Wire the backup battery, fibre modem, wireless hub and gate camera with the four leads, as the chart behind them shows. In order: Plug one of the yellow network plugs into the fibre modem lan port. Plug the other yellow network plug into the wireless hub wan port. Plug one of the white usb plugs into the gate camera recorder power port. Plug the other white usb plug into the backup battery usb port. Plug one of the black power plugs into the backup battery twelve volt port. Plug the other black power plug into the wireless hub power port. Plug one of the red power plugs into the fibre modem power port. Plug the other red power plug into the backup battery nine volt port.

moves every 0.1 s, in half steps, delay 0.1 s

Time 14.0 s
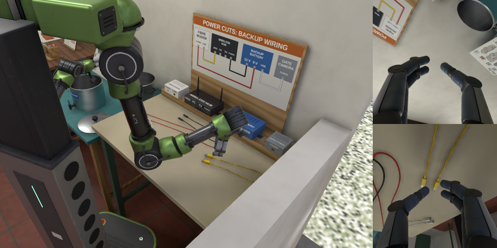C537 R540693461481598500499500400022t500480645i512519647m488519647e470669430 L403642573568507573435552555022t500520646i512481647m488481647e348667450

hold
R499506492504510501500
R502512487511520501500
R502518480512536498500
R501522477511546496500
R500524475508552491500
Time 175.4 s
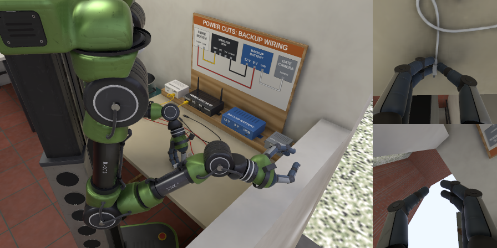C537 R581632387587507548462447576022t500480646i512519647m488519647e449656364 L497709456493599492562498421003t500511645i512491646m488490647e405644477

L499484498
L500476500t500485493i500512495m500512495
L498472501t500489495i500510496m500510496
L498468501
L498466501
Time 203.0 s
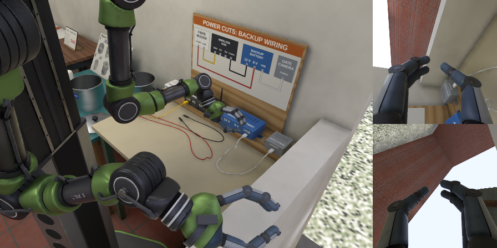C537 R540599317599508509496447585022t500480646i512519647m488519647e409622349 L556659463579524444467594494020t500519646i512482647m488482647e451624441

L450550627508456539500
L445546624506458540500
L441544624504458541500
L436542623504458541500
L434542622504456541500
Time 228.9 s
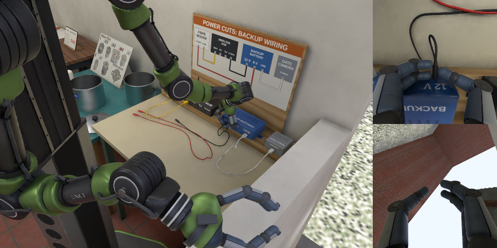C537 R540599317599508509496447585022t500480646i512519647m488519647e409622349 L554701513495600495434500575018t500518630i512483630m488483630e496616467

Lt500502501m500495501
Lt500499499
Lm500498500
L498496501t500499500m500499500
L498490501
L498482501m500501500
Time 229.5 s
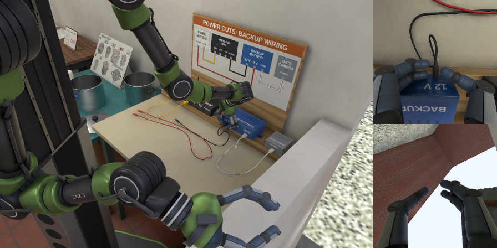C537 R540599317599508509496447585022t500480646i512519647m488519647e409622349 L554700513495600495434500575020t500518630i512482630m488480631e496616467

L497474499
L494468495m500502500
L488454489
L483442485m500502500
L479442481
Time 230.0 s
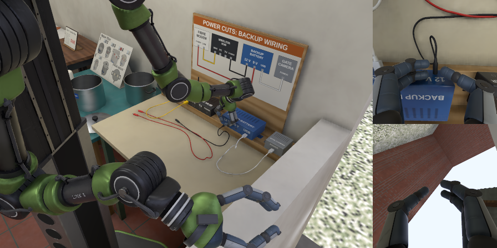C537 R540599317599508509496447585022t500480646i512519647m488519647e409622349 L553693512495600495434500575019t500518630i512482630m488482631e492617465

L482450483
L486468488
L492482494
hold
hold
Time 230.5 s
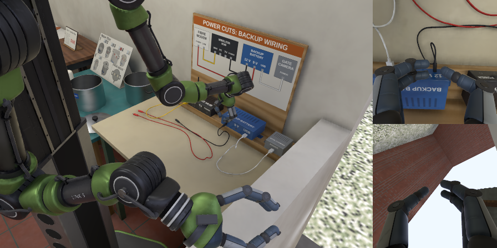C537 R540599317599508509496447585022t500480646i512519647m488519647e409622349 L551686510495600495434500575019t500518630i512482630m488483631e488619463

hold
hold
L476494512503488495500t500499500i500501500
L455492523507472489500
L426488538512454484500
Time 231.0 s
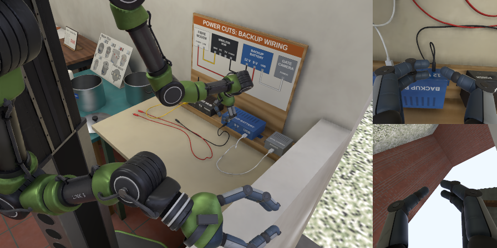C537 R540599317599508509496447585022t500480646i512519647m488519647e409622349 L549686512497600496429501571018t500518630i512483630m488483631e486620462

L408486548513442481500
L395488554513434481500
L392492557514430483500
L392500555510426486500
L396508556509426489500
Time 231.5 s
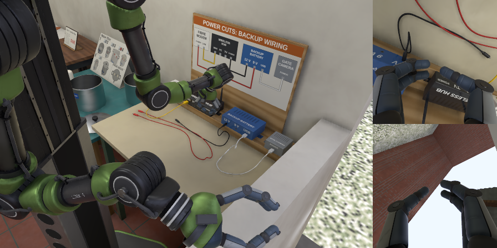C537 R540599317599508509496447585022t500480646i512519647m488519647e409622349 L529684523510599507406507533017t500518630i512483630m488483631e473623459

L397522554505424490500
L399534553502424493500
L404548547496424495500
L407558544492426494500
L413568538488426495500
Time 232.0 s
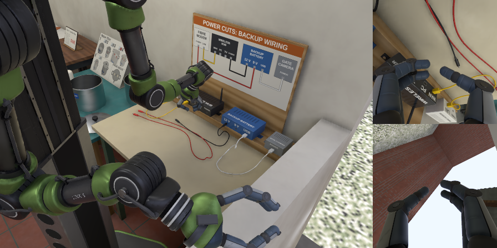C537 R540599317599508509496447585022t500480646i512519647m488519647e409622349 L510692533510599512403512480017t500518630i512483630m488483631e470623462

L417574530486428494500
L433564521487440493500
L449552512490454495500
L470530505493472498500
hold
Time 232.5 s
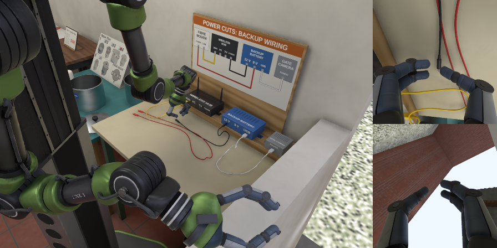C537 R540599317599508509496447585022t500480646i512519647m488519647e409622349 L497704538510599508419512443017t500518630i512483630m488483631e470622469

hold
L497500499500498500500
hold
hold
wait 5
L500512500497498503500
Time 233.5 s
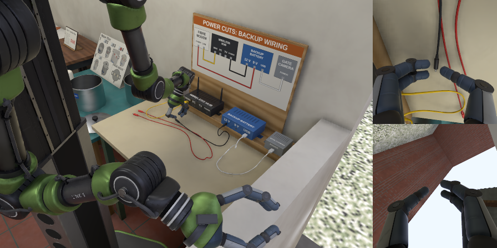C537 R540599317599508509496447585022t500480646i512519647m488519647e409622349 L496705538509599507420512441017t500518630i512483630m488483631e470622470

L503524501492494509500
L503532501
L501532502
L498528501
L497524499
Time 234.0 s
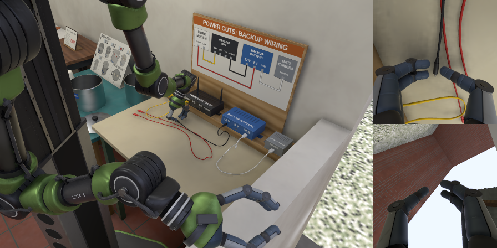C537 R540599317599508509496447585022t500480646i512519647m488519647e409622349 L497711538505600504421507439017t500518630i512483630m488483631e473620476

L497520497
L497516497
L499514498
L500514500
Lt500502502
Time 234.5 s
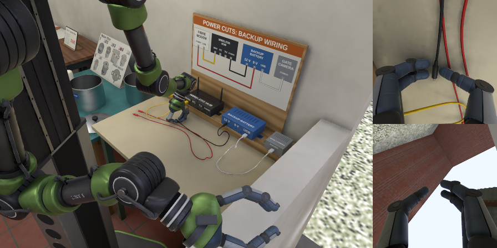C537 R540599316599507509496447585022t500480646i512519647m488519647e409622349 L496713538505600504421506439016t500516628i512483630m488483631e474619477

Lt500498502i500504500m500504500
L503512501i500505500m500505500
Lm500505500
Lt500498503i500505500m500505500
Li500505500m500505500
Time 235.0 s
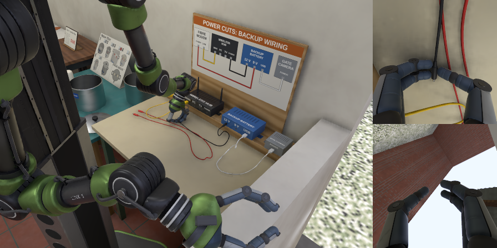C537 R540599316599507509496447585022t500480646i512519647m488519647e409622349 L496714538505600504421506439007t500512627i512488630m488488630e474619477

Lt500503503i500505500m500499500
Lt500494497i500506496m500507496
Lt500485489i500513491m500514491
Lt500478482i500518487m500520487
Lt500480484i500518488
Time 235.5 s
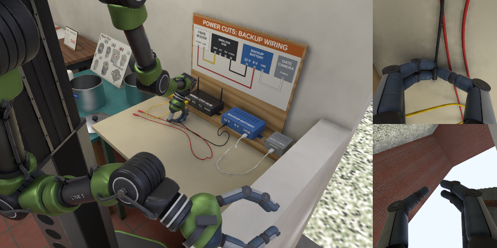C537 R540599317599508509496447585022t500480646i512519647m488519647e409622349 L497714538505600504421507439001t500509624i512491628m488490629e474619477

Lt500481486
Lt500483488
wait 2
L499502498
L499496498
L497490499
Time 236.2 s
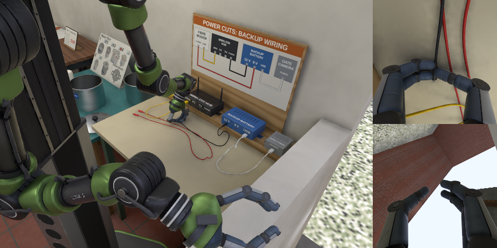C537 R540599317599508509496447585022t500480646i512519647m488519647e409622349 L497714538505600504421507439001t500508624i512491629m488490629e474619477

L497482499
L497476499
L497472499
L497468497
L499466498500502500500
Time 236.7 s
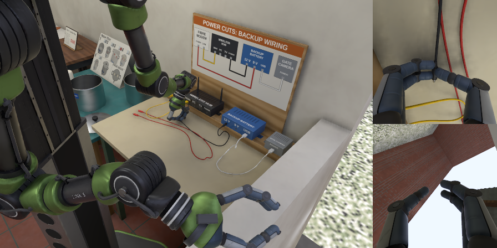C537 R540598317599508509496447585022t500480646i512519647m488519647e409622349 L497710538505600504421507439001t500508624i512491629m488490630e473620475

L508464498499518498500
L517464495499536496500
L525462492498554494500
L530460488498566494500
L531460486499570496500
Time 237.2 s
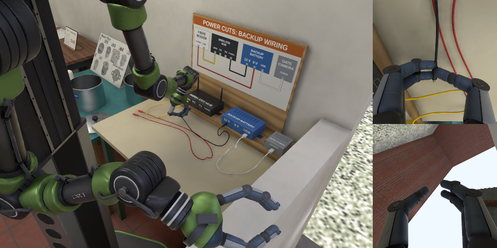C537 R540599317599508509496447585022t500480646i512519647m488519647e409622349 L500702537509600501408508461001t500508624i512491629m488490630e472621471

L532460483499572498500
L532464481500574500500
L532466483500574500500
L531472484501574502500
L531476486501572504500
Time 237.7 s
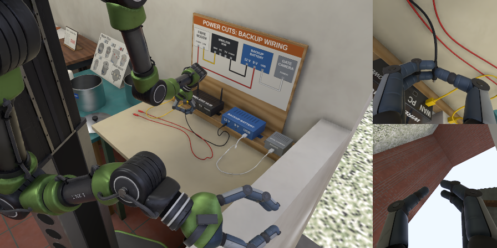C537 R540599317599508509496447585022t500480646i512519647m488519647e409622349 L508695534508600496402509517001t500508624i512491629m488490630e471622465

L529484487502572506500
L528492489502572508500
L527500492503572510500
L527508493502570512500
L522512497501560510500
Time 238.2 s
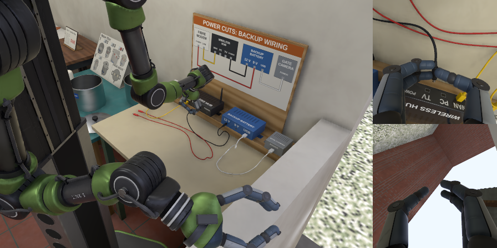C537 R540599317599508509496447585022t500480646i512519647m488519647e409622349 L514694532500600495419503559001t500508624i512491629m488490630e471623461

L516512497501546508500
L508508499501528504500
hold
hold
hold
